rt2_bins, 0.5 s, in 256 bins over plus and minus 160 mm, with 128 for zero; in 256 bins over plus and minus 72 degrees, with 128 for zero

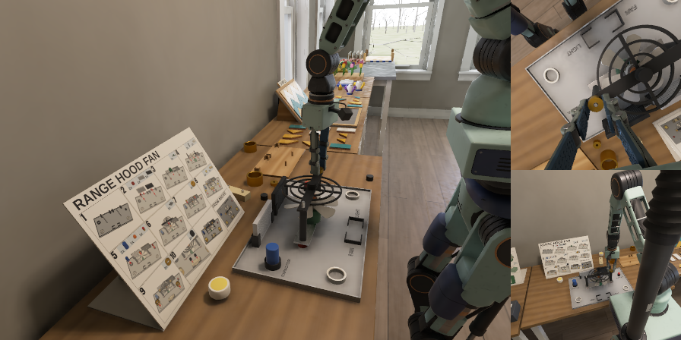R 421 38 147, 0 0 -100, 29 96 0, 26. Base. Camera 269 857 535, 35 -83 -44, -93 -37 -5

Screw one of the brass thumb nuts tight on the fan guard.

0 128 128 128 128 128 40 225 128 128 128
